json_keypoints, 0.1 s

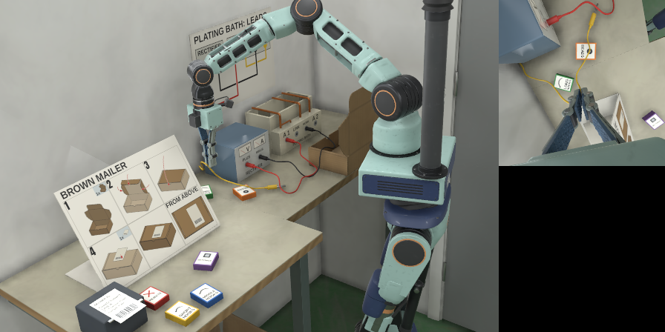R 582 68 151, 1 -2 -100, -91 42 -1, 3. Base. Camera -263 1684 993, 37 -82 -43, -93 -37 -8
{"arm": {"points": [581.7, 70.6, 270.7, 592.7, 63.6, 150.8, 572.1, 73.0, 150.5]}, "base": [0.0, 0.0, 0.000]}

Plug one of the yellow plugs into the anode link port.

{"arm": {"points": [586.6, 72.4, 289.4, 600.6, 74.3, 169.8, 583.3, 84.4, 169.6]}, "base": [0.1, 0.0, 0.000]}
